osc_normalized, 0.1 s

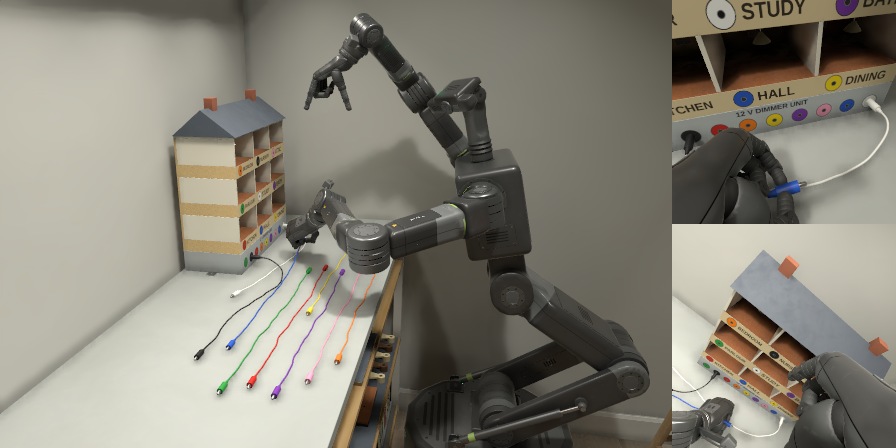R 498 83 447, 0 0 -100, 100 0 0, 72, tips 15 -12 123, 15 106 124, 6 44 74, -10 40 66, -21 39 60. L 583 49 33, 1 -53 -85, -100 -6 3, 0, tips 18 -36 106, 18 -56 108, 6 -44 67, -10 -40 60, -21 -39 54. Base. Camera 156 1629 602, 19 -94 -30, -98 -20 -1

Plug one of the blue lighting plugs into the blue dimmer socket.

[0.000, 0.000, 0.000, 0.000, 0.000, 0.000, -0.50, 0.000, 0.000, 0.000, 0.000, 0.000, 0.000, 0.000, 0.000, 0.000, 0.000, 0.000, 0.000, 0.000, 0.000, 0.000, 0.026, -0.111, 0.055, -0.009, 0.052, 0.146, 1.00, 0.000, 0.010, 0.010, -0.003, -0.009, 0.010, 0.000, 0.000, -0.006, 0.001, -0.006, -0.011, 0.000, 0.000, 0.000, 0.000, 0.000, 0.000]
